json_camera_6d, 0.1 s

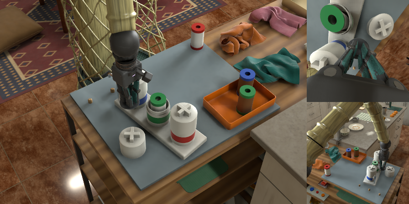R -78 -15 1346, 2 67 74, -71 53 -46, 13. Camera 1940, -2 -67 -74
{"arm": {"position": [-0.078, -0.015, 1.346], "rotation": [0.700, 0.524, -0.486, -0.714, 0.527, -0.460], "gripper": 0.013}}

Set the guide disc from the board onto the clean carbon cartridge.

{"arm": {"position": [-0.031, -0.034, 1.337], "rotation": [0.700, 0.524, -0.485, -0.714, 0.527, -0.460], "gripper": 0.007}}
